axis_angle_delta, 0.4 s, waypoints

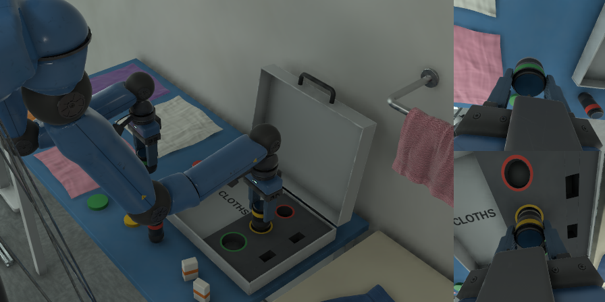R 550 -205 91, 0 0 -100, 0 -100 0, 47. L 417 143 107, 0 0 -100, 0 -100 0, 55. Base. Camera -222 -1116 1198, 47 64 -61, 81 -59 0

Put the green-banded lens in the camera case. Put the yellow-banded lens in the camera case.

right position: -0.1 0.0 -1.3; gripper: 4.2
left position: 0.0 0.0 0.1; rotation: 1.00 0.02 -0.04 0.1; gripper: 5.0
base: 0.0 0.0 0.0
